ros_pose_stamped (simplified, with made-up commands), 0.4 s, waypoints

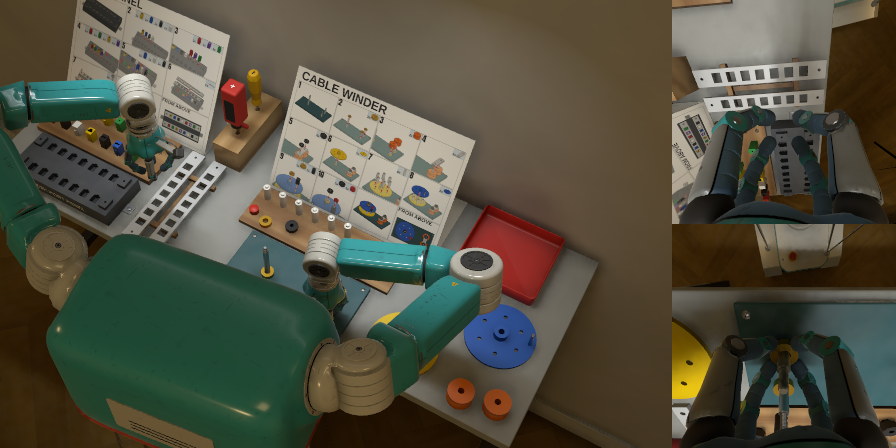R 304 -106 36, -1 -1 -100, 80 60 -1, 23, tips 0 -18 123, 18 0 122, 0 18 123, -18 0 123. L 410 325 185, -1 0 -100, -84 -54 1, 28, tips 0 21 123, 21 0 123, 0 -21 123, -21 0 123. Base. Camera -544 -460 1675, 53 21 -82, 37 -93 1
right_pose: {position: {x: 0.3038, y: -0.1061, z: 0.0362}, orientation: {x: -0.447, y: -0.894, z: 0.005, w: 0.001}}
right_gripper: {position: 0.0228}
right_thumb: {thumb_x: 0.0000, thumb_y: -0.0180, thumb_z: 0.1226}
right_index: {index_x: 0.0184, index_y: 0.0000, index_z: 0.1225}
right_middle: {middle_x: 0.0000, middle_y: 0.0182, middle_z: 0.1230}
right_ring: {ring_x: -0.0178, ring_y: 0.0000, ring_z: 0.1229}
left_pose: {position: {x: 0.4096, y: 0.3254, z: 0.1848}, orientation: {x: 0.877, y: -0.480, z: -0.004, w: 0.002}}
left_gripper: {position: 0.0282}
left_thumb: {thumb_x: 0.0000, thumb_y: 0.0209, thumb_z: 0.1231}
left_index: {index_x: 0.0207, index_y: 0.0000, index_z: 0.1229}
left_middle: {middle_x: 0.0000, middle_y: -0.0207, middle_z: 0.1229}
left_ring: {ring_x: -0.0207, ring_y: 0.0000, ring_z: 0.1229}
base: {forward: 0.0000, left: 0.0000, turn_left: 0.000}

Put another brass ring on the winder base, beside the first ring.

right_pose: {position: {x: 0.3035, y: -0.1059, z: 0.0260}, orientation: {x: -0.450, y: -0.893, z: 0.001, w: -0.001}}
right_gripper: {position: 0.0317}
right_thumb: {thumb_x: 0.0000, thumb_y: -0.0231, thumb_z: 0.1227}
right_index: {index_x: 0.0236, index_y: 0.0000, index_z: 0.1227}
right_middle: {middle_x: 0.0000, middle_y: 0.0236, middle_z: 0.1232}
right_ring: {ring_x: -0.0231, ring_y: 0.0000, ring_z: 0.1231}
left_pose: {position: {x: 0.4095, y: 0.3256, z: 0.1849}, orientation: {x: 0.878, y: -0.478, z: -0.002, w: 0.001}}
left_gripper: {position: 0.0274}
left_thumb: {thumb_x: 0.0000, thumb_y: 0.0202, thumb_z: 0.1233}
left_index: {index_x: 0.0210, index_y: 0.0000, index_z: 0.1230}
left_middle: {middle_x: 0.0000, middle_y: -0.0210, middle_z: 0.1230}
left_ring: {ring_x: -0.0210, ring_y: 0.0000, ring_z: 0.1230}
